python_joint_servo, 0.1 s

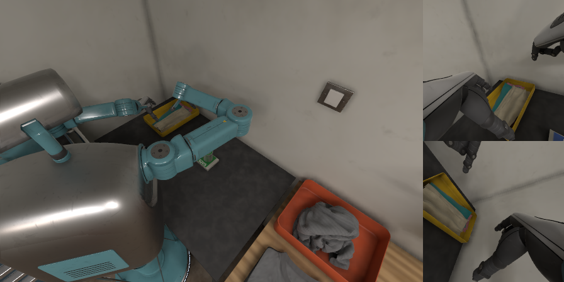R joints 99 73 -91 118 42 -66 34, 546 -382 248, 26 -42 -87, 95 26 15, 66, tips 15 -8 124, 15 103 125, 6 43 74. L joints 89 -6 -88 83 33 -71 106, 523 -197 220, 15 -46 -88, -99 -3 -15, 67, tips 15 9 124, 15 -103 125, 6 -44 74. Torso joints 305. Base. Camera -302 -305 903, 63 -15 -76, -22 -98 1
right.servo_j([1.722, 1.265, -1.583, 2.063, 0.735, -1.146, 0.587])
right.gripper.move(0.066)
right.move_thumb(0.015, -0.008, 0.124)
right.move_index(0.015, 0.103, 0.125)
right.move_middle(0.006, 0.043, 0.074)
left.servo_j([1.552, -0.106, -1.527, 1.456, 0.573, -1.236, 1.855])
left.gripper.move(0.067)
left.move_thumb(0.015, 0.009, 0.124)
left.move_index(0.015, -0.103, 0.125)
left.move_middle(0.006, -0.044, 0.074)
torso.move(0.305)
base.move(0.000, 0.000, 0.000)

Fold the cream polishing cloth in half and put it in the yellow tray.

right.servo_j([1.721, 1.346, -1.562, 2.174, 0.735, -1.191, 0.639])
right.gripper.move(0.069)
right.move_thumb(0.015, -0.011, 0.123)
right.move_index(0.015, 0.103, 0.124)
left.servo_j([1.557, -0.116, -1.530, 1.495, 0.562, -1.286, 1.873])
left.move_thumb(0.015, 0.010, 0.123)
left.move_index(0.015, -0.104, 0.124)
